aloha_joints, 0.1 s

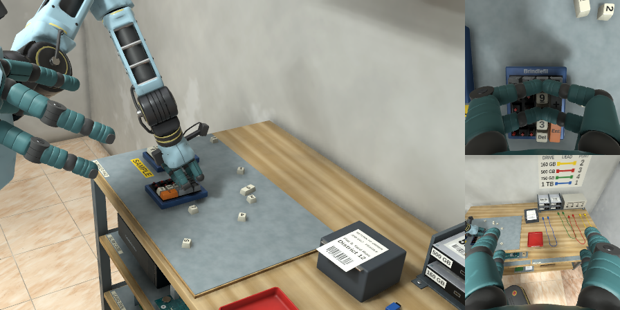R joints 77 36 -29 122 84 -84 112, 430 -35 464, 48 74 -47, 84 -55 -1, 112, tips 19 -66 131, 19 66 131, -19 66 131, -19 -66 131. L joints 33 130 -84 138 -129 37 10, 206 511 37, 15 29 -95, 88 -48 -1, 0, tips 19 6 109, 19 -7 109, -19 -6 104, -19 5 104. Torso joints 714. Base. Camera 805 -400 705, -41 78 -48, 87 49 5
[0.579, 2.273, -1.474, 2.415, -2.247, 0.649, 0.174, 0.00, 0.019, 0.006, 0.109, 0.019, -0.007, 0.109, -0.019, -0.006, 0.104, -0.019, 0.005, 0.104, 1.345, 0.621, -0.510, 2.122, 1.462, -1.465, 1.950, 1.00, 0.019, -0.066, 0.131, 0.019, 0.066, 0.131, -0.019, 0.066, 0.131, -0.019, -0.066, 0.131, 0.714, 0.000, 0.000, 0.000]

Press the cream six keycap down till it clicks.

[0.575, 2.329, -1.432, 2.439, -2.192, 0.647, 0.137, 0.00, 0.019, 0.005, 0.108, 0.019, -0.004, 0.107, -0.019, -0.008, 0.108, -0.019, 0.007, 0.107, 1.347, 0.621, -0.509, 2.121, 1.464, -1.467, 1.950, 1.00, 0.019, -0.066, 0.131, 0.019, 0.066, 0.131, -0.019, 0.066, 0.131, -0.019, -0.066, 0.131, 0.713, 0.000, 0.000, 0.000]
